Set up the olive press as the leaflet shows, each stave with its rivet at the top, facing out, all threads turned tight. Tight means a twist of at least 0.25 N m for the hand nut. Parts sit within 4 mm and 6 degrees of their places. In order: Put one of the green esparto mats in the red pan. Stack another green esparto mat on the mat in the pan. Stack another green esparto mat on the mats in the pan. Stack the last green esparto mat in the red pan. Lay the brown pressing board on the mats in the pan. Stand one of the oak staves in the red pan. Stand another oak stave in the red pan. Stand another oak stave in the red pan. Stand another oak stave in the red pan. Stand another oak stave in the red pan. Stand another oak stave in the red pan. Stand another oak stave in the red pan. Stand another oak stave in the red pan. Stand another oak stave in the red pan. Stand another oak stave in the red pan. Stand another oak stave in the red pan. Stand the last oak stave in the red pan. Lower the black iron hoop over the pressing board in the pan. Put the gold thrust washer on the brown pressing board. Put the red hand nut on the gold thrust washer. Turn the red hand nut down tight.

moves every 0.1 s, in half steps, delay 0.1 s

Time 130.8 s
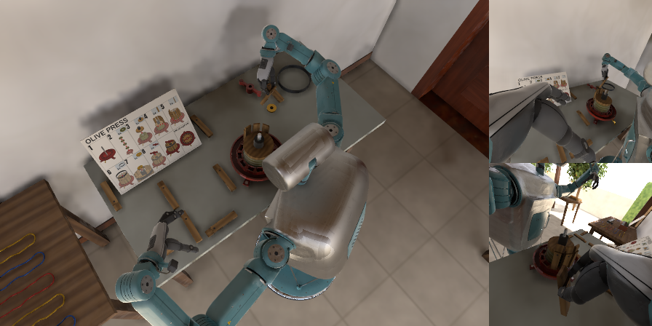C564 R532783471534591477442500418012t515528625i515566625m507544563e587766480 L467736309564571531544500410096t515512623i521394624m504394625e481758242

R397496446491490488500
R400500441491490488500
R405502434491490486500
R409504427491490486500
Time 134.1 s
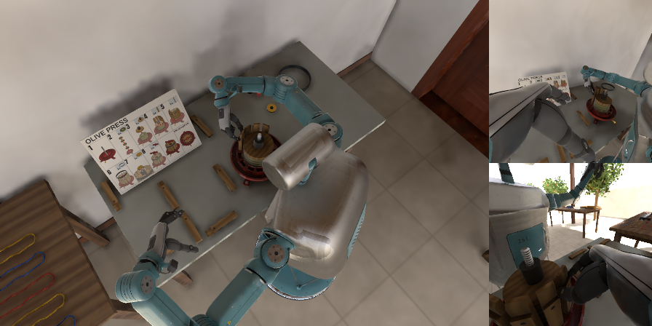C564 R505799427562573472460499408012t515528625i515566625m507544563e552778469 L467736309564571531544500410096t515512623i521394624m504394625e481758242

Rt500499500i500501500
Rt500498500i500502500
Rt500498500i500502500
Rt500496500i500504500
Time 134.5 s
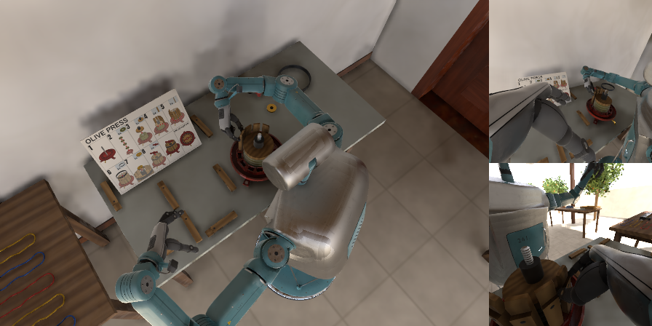C564 R505799427562573472460499408015t515526625i515568625m507544563e552778469 L467736309564571531544500410096t515512623i521394624m504394625e481758242

Ri500502500
hold
hold
hold
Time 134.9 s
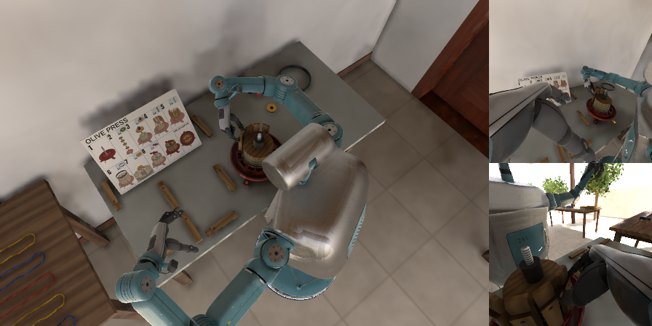C564 R505799427562573472460499408020t515523625i515571625m507544563e552778469 L467736309564571531544500410096t515512623i521394624m504394625e481758242

hold
Lm500501500
Li498500500m500515500
Li496500500m500547485
Li495500500m501555465
Lm502540454
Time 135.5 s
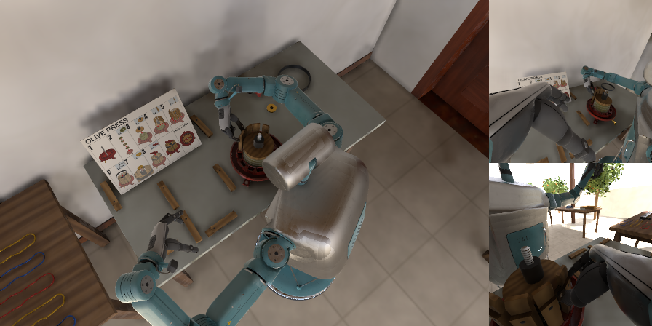C564 R505799427562573472460499408020t515523625i515571625m507544563e552778469 L467736309564571531544500410080t515512623i517394624m504440610e481758242

Li498500500m502517465
hold
hold
hold
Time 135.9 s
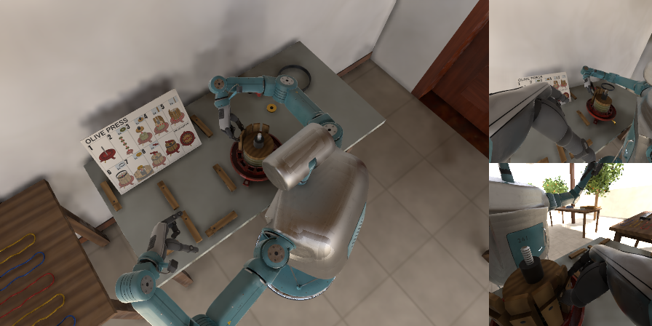C564 R505799427562573472460499408020t515523625i515571625m507544563e552778469 L467736309564571531544500410071t515512623i516395624m506457575e481758242

R492496502 L483512506497498505500t500495501i500505501
R483488508 L464530512494498511500t500489501i500511501
R470476512m500499503 L449556519491496516500t500488501i500512501
R465464518m500500506 L443578522490494520500t500487500i500513500
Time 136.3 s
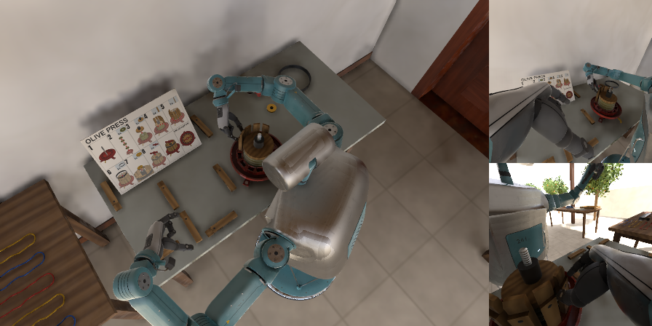C564 R503797428562573472460499408020t515523625i515571625m507544563e550777469 L462740311560575530545500411059t515504624i516403625m506457575e480758242

R474450524502504502500m500499507 L447594519488492523500t500488500i500513500
R490446533503510504500m499500506e501460504 L452600516487492525500t500487500i500513500
R519456553506518509500m499500505 L460604514487492525500t500495500i500504500m500500499
R546472572507526513500m500500502 L466606513487494525500t500487499i500512499m500500497
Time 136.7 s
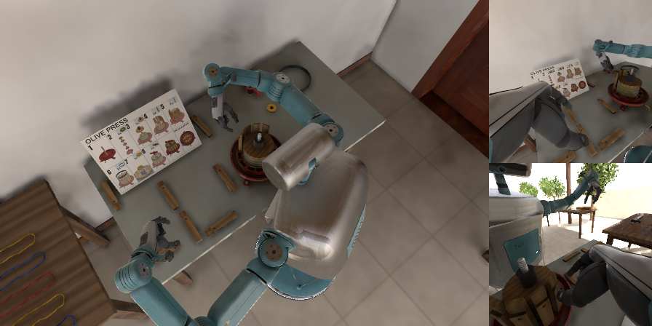C564 R500786435558575469453500412020t515522625i515572625m506543572e549769469 L449763315543587525550500413035t515489624i516420625m506457575e482761240

R560486582509530512500i500499500m500500502 L470608512486494523500t500498500i500502500m500499500
R562494581509532512500 L472608512486492523500i500502500m500500501
R564500581511532512500 L476610511486492523500t500502500i500497500
R564504583511532512500e607490525 L480610510484492524500
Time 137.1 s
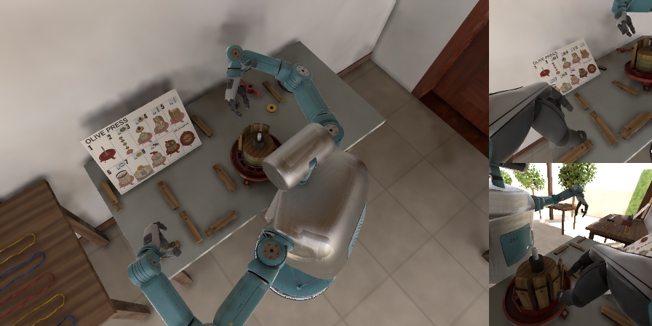C564 R510785450544582463437499423020t515522625i515571625m506543574e565769476 L443784317529594518554500416030t515485624i516423625m506456574e485763237

R562508581510530510500 L482610510484494524500t500499500
R562508581512530510500 L483612508486494523500
R561510579514532509500 L485612507486492523500
R561512579514532509500 L487608507484492522500
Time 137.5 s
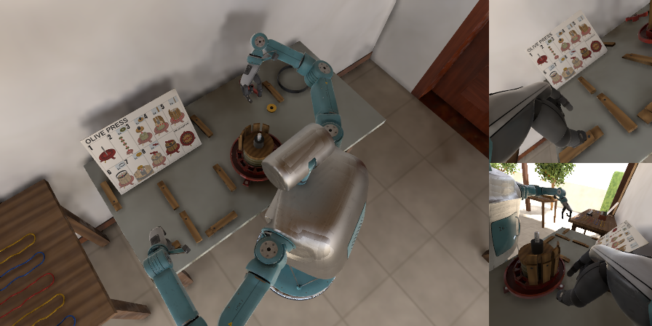C564 R523787468529588462421500439020t515522625i515571625m506543574e586768480 L439808319512599508557500418030t515485624i516422625m506457575e488765236

R561514579514530507500 L491590506488494519500
R559514578514530507500 L495566505493496514500
R550510563511526506500 L498534502495498507500
R536506546509518502500 L498512500
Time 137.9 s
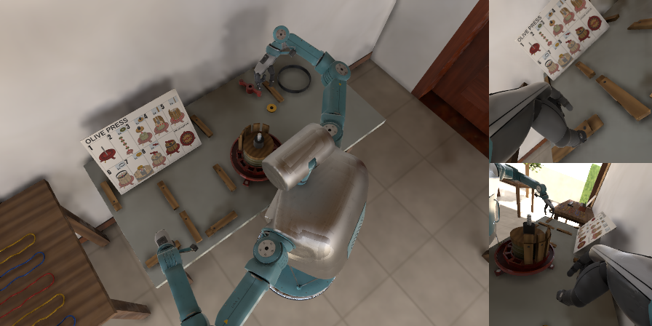C564 R535789484515593466409500459020t515522625i515571625m506543574e604767478 L437825319501600501560500420030t515485624i516422625m506457575e486768237

R517504525506508501500
hold
hold
hold
hold
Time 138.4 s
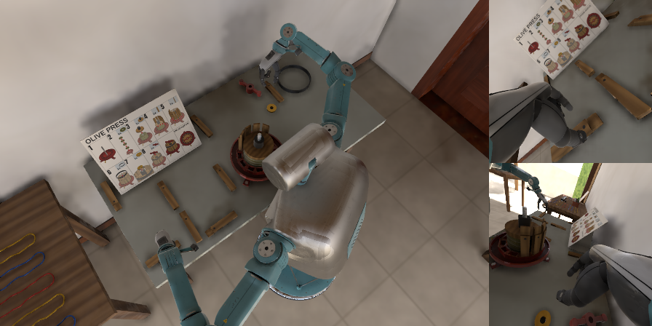C564 R538790489512594468407500464020t515522625i515571625m506543574e608766477 L437826319500600500561500420030t515485624i516422625m506457575e486768237

hold
R500500498
hold
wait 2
L502516500
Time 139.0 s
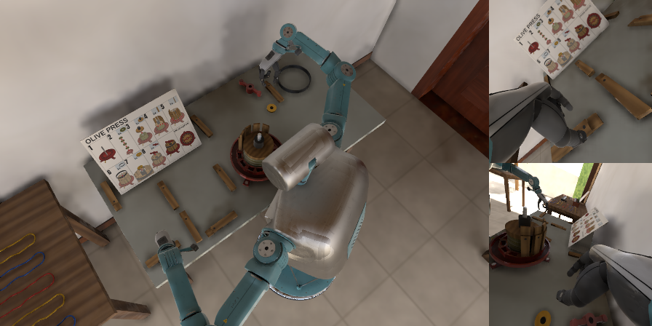C564 R538790489513594468407500464020t515522625i515571625m506543574e608766477 L437825319500600500561500420030t515485624i516422625m506457575e486768237

L502532500t500496500i500504500m500500499
L500548500t500498500i500502500m500500499
L500554500
L500544500t500495500i500504500m500500498
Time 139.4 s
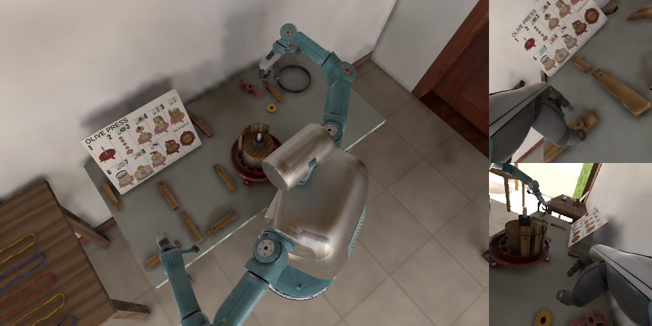C564 R538790489513594468407500464020t515522625i515571625m506543574e609766477 L437834319500600500561500420027t515482624i516424625m506457574e485770238

L500526500t500499500i500500501m500500501
L502512500t500496500i500504500m500500499
Lt500501500i499500500m500500501
L500500500
